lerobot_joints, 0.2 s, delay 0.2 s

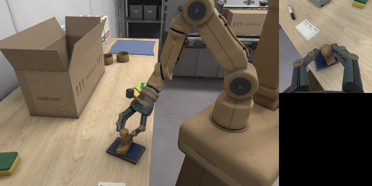R joints 61 30 134 84 54 -81, 341 -176 83, 76 10 -64, 9 -100 -5, 31, tips 0 -23 122, 10 23 123, -10 22 123. Torso joints 501. Camera 609 221 514, -54 -66 -52, -77 63 -1
{"j1.pos": 61.3, "j2.pos": 30.5, "j3.pos": 134.4, "j4.pos": 84.0, "j5.pos": 54.1, "j6.pos": -81.1, "grip.pos": 29, "thumb_x.pos": 0.0, "thumb_y.pos": -23.0, "thumb_z.pos": 122.1, "index_x.pos": 9.7, "index_y.pos": 22.8, "index_z.pos": 123.1, "middle_x.pos": -9.7, "middle_y.pos": 22.0, "middle_z.pos": 123.0, "t1.pos": 501.5}

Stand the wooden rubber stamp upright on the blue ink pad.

{"j1.pos": 61.4, "j2.pos": 30.3, "j3.pos": 134.5, "j4.pos": 83.9, "j5.pos": 54.1, "j6.pos": -81.0, "grip.pos": 41, "thumb_x.pos": 0.0, "thumb_y.pos": -29.5, "thumb_z.pos": 122.1, "index_x.pos": 9.7, "index_y.pos": 28.5, "index_z.pos": 123.0, "middle_x.pos": -9.7, "middle_y.pos": 28.7, "middle_z.pos": 123.0, "t1.pos": 501.5}
